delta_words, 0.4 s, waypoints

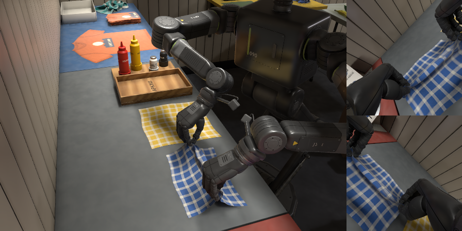R 56 626 746, -2 100 -1, -88 -2 -48, 0, tips 16 35 124, 20 49 125, 3 46 125, -12 47 121, -28 49 109. L 114 626 550, -2 100 0, 100 2 8, 0, tips 16 -39 125, 22 -51 126, 4 -48 126, -13 -47 122, -28 -49 109. Base. Camera 688, 0 57 82, 100 0 0

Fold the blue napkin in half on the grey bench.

R right 8 up 28 away 3 open 1t501511497i500491496m501496498r500500500l500500500 L right 8 up 28 away 1t501481493i498510496m500505497r500499500l500500500 B500500500
